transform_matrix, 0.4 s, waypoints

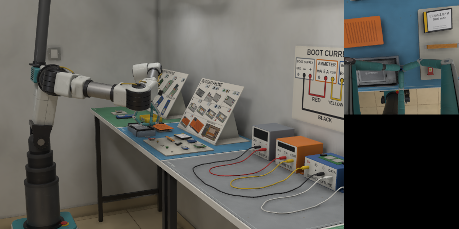R 524 -144 39, 17 0 -99, -57 -82 -10, 9, tips 0 -11 166, 9 5 167, -10 4 167. Base. Camera -232 -2102 518, 40 90 -19, 91 -41 0
matrix: 0.805 -0.568 0.171 0.524 -0.575 -0.818 -0.004 -0.144 0.142 -0.095 -0.985 0.039; gripper: 0.009; thumb: 0.000 -0.011 0.166; index: 0.009 0.005 0.167; middle: -0.010 0.004 0.167
base: 0.000 0.000 0.000

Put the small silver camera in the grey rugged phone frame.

matrix: 0.807 -0.541 0.237 0.534 -0.556 -0.831 -0.002 -0.028 0.198 -0.130 -0.972 0.039; gripper: 0.005; thumb: 0.000 -0.010 0.166; index: 0.008 0.003 0.166; middle: -0.008 0.003 0.166
